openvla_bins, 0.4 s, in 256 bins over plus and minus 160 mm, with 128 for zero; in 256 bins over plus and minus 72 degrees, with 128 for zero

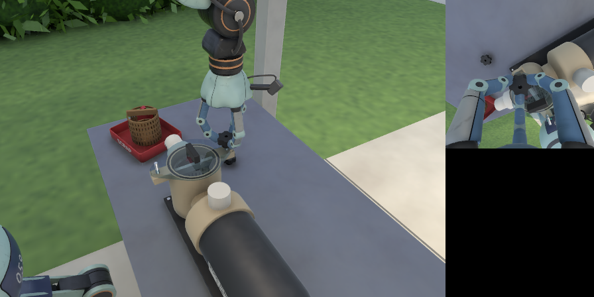R 8 -25 669, 2 78 63, -57 53 -63, 25, tips 0 -20 146, 18 10 145, -18 11 145. Base. Camera 1248, -2 -78 -63

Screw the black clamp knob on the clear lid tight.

128 128 128 129 151 146 42 128 128 128 128 128 128 128 128 128 128 128 128
